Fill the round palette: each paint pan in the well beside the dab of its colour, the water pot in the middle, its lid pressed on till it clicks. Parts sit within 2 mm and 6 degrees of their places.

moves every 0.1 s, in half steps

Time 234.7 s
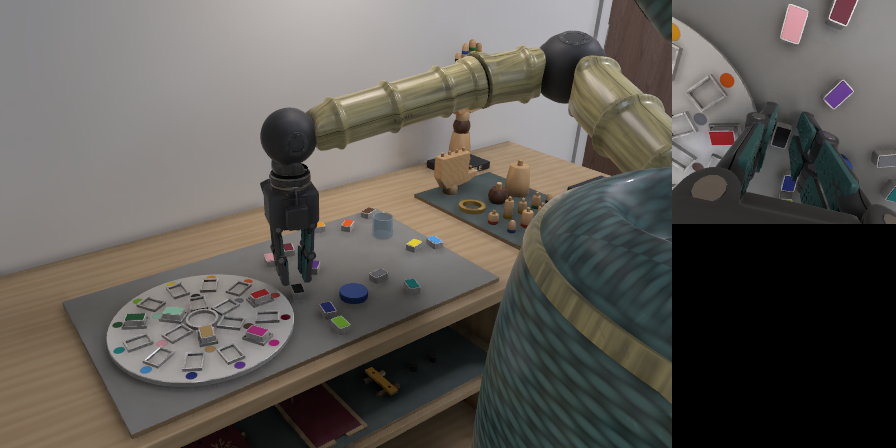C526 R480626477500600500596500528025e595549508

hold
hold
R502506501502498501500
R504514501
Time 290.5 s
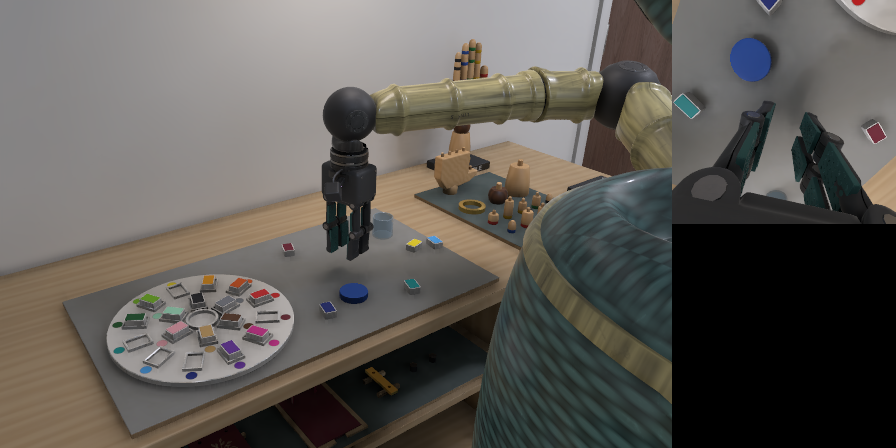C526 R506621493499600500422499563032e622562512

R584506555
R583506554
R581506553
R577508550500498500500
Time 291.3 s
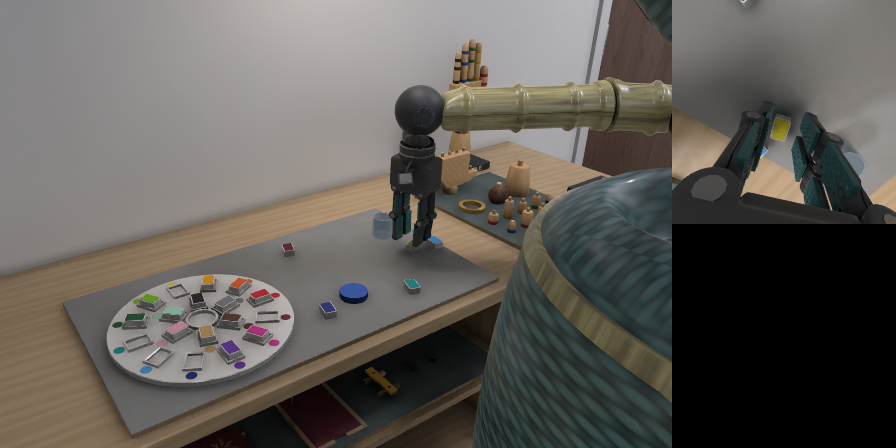C526 R534625511499600500421500562032e655567507

hold
hold
hold
R501512498
R501522496
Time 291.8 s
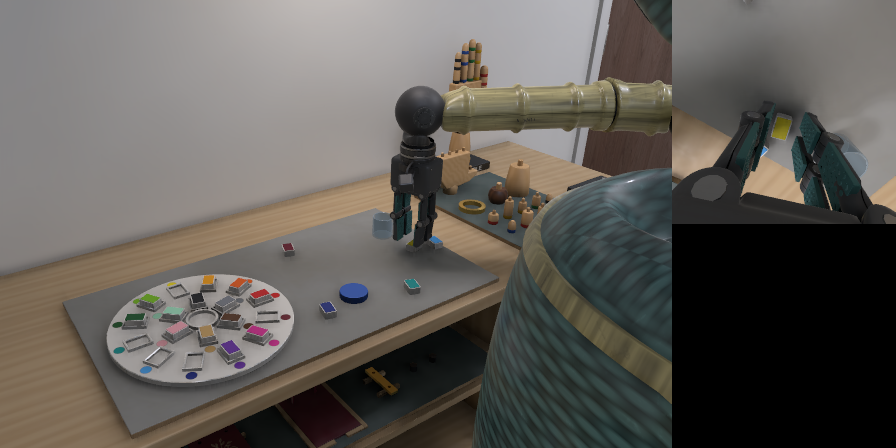C526 R535626511500600500421500562032e655568507

R499520496500502500500
R499512498
R500506500
R500502500500500500484
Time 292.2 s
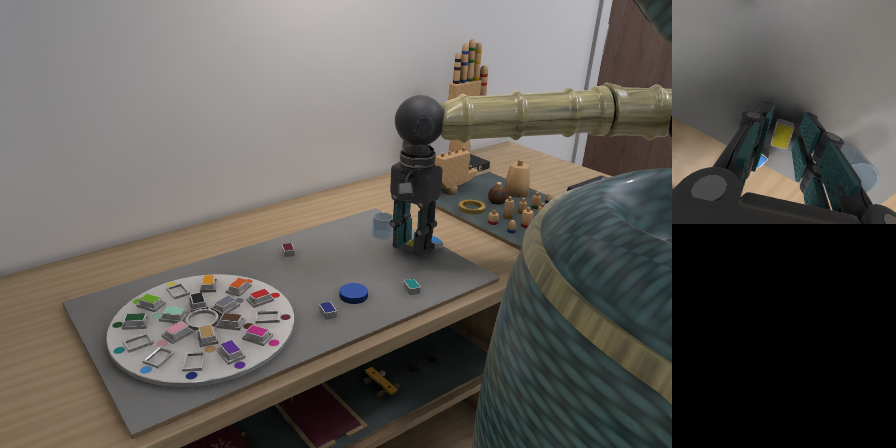C526 R535630511500600500422500562032e655569507

R500500500500498500500
hold
R500500500500498500500
hold
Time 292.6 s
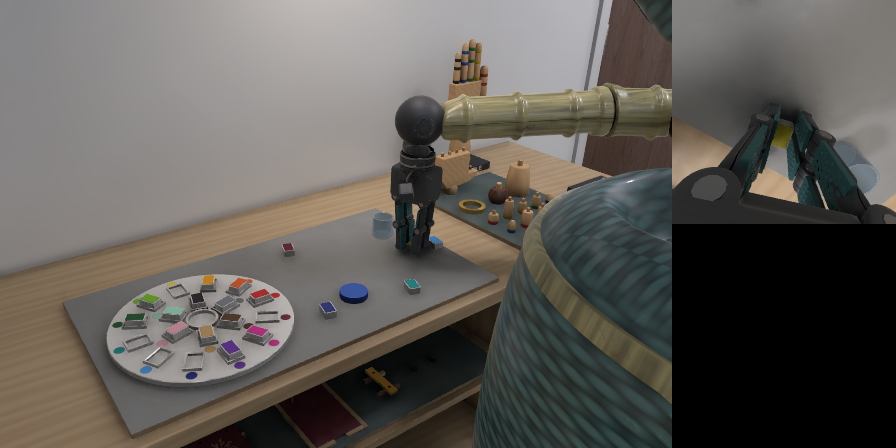C526 R535630511500600500421500561020e655569507

hold
hold
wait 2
R499482498
R497468497
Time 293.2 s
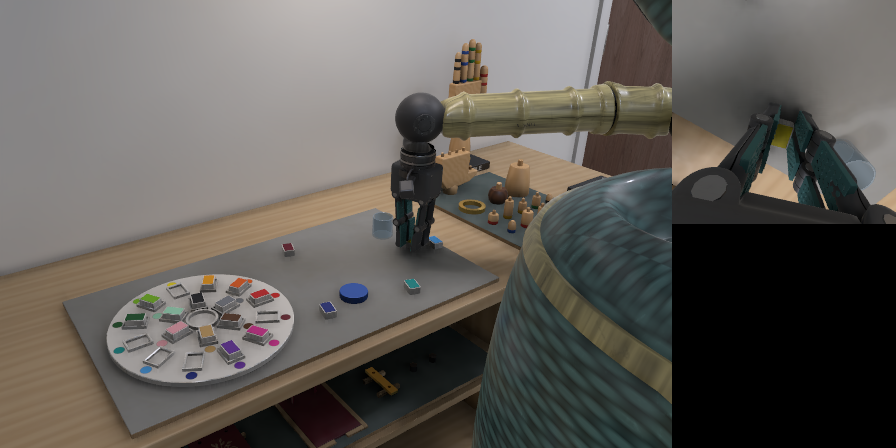C526 R535627511500600500421500561020e655568507

R482466491500492500500
R461476483500482500500e458496511
R433482473500472500500
R413484463500468500500
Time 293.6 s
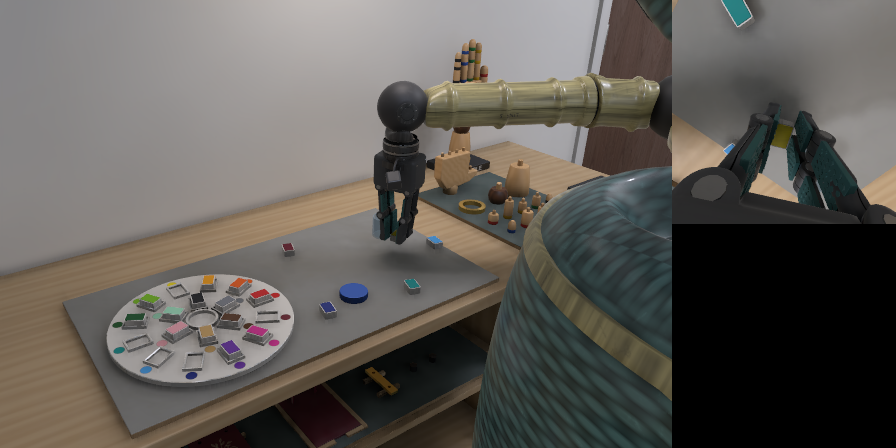C526 R524622506500600500412500548020e647566509

R404486459500468500500
R404488459500468500500e399492513
R404488459500468500500e402496510
R404490459501468502500e399496505
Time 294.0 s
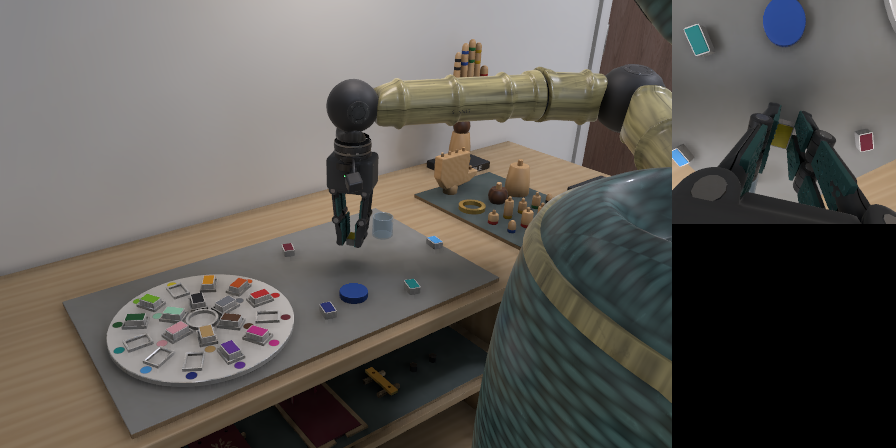C526 R503620498501600500403501526020e625563513

R404492457501466502500
R404494457500466500500
R404496459500468500500
R404498459499468502500e403504490
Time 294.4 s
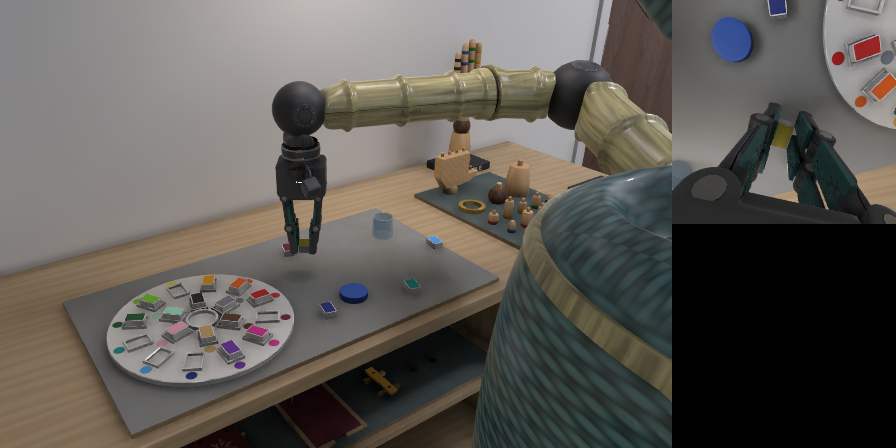C526 R484619490501600500400501504020e602562512

R405498459499468502500e404508486
R405500459501468502500e403508482
R405500459501468502500
R404502459501466502500
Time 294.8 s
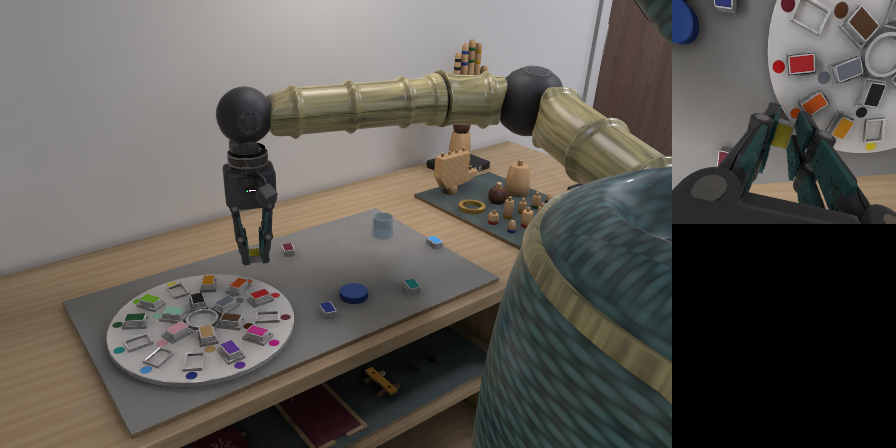C526 R463619481501600500402500479020e581563508

R404504459500466500500
R405508459500468500500
R411510463501468502500
R420510465501470502500
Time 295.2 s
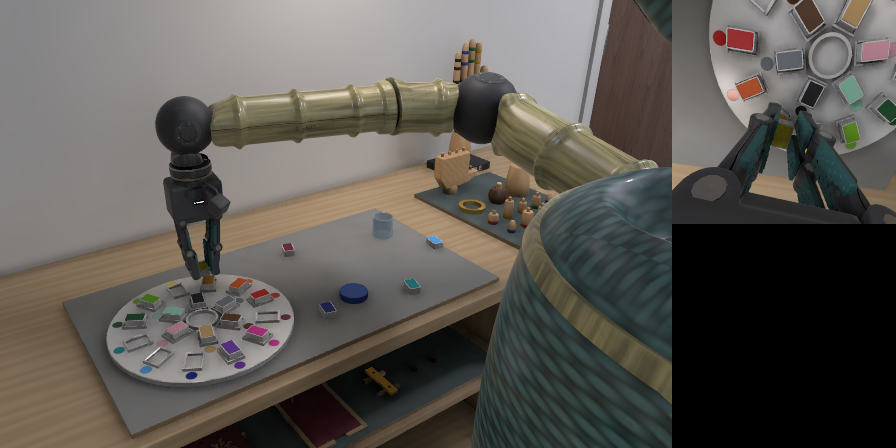C526 R441620472501600500412501453020e560564501

R440512475499476502500
R459516482499482502500e464516482
R481510493501490502500e487516494
Re496506499
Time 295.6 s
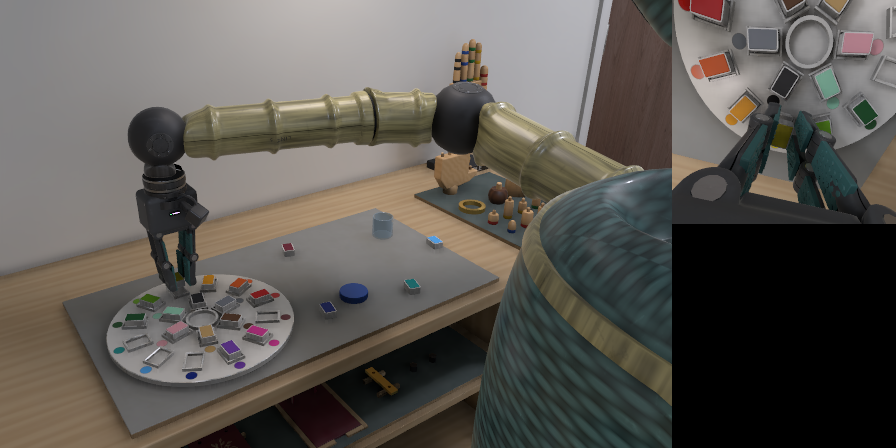C526 R433623469500600500418500443020e550567496

hold
hold
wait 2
R502500501
hold
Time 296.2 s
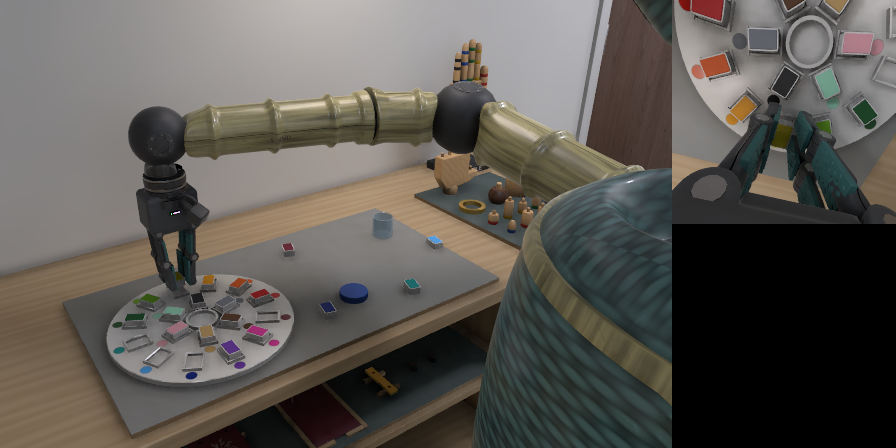C526 R433623468500600500418500443020e551567496

hold
hold
R500510500
R498518499
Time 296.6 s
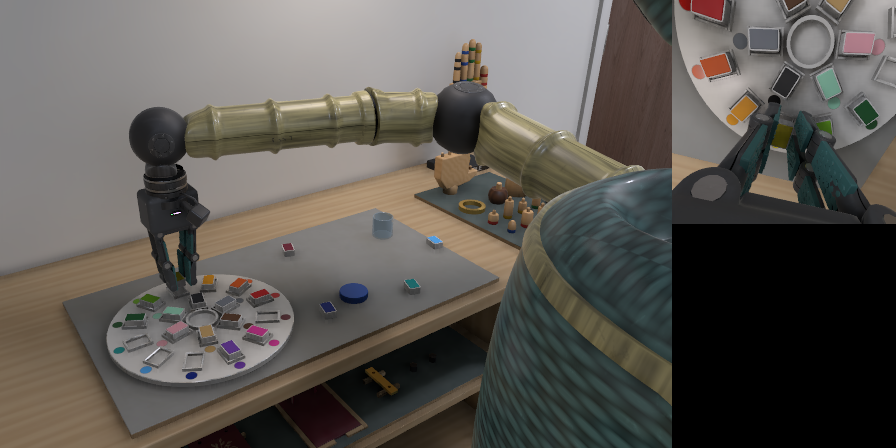C526 R433623469500600500418500443020e551567496

R498522499
R500520500
R500514500
R500504500
